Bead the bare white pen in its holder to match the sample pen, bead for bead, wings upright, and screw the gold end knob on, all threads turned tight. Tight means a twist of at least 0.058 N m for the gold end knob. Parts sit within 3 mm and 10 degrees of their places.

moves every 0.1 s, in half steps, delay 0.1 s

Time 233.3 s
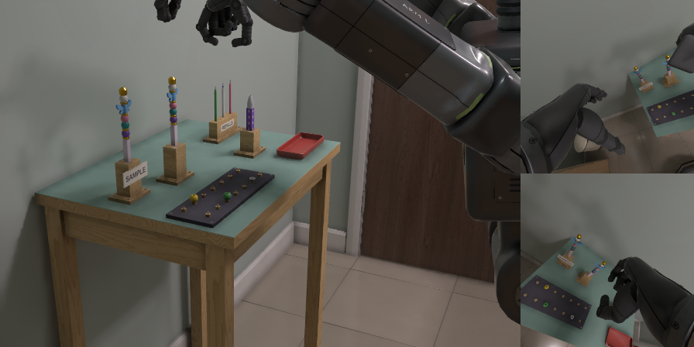C522 R483556562500600500409500541017t517524606i517569608m507543574r490540566l479539559e568514601 L479533503500600500597500474096t515512623i521394624m504394625r487393622l472396602e509511422

hold
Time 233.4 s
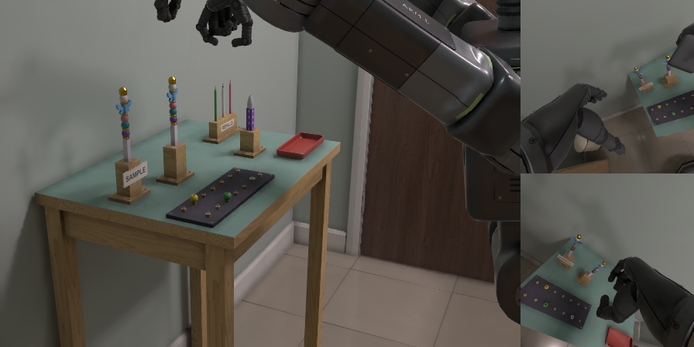C522 R483556562500600500409500541017t517524606i517569608m507543574r490540566l479539559e568514601 L479533503500600500597500474096t515512623i521394624m504394625r487393622l472396602e509511422

done
